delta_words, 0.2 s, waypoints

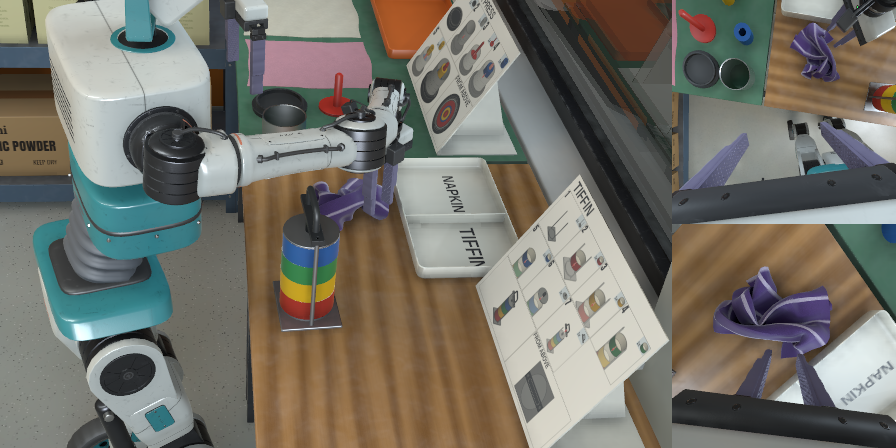R 165 1176 1619, 3 100 3, 70 -5 71, 44. L -119 941 1714, 0 100 0, 40 0 -92, 128. Base. Camera 1222, 4 61 79, 100 -7 0

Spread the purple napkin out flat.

R down 20 away 1 cw 1 close 3 L right 0 B499500500
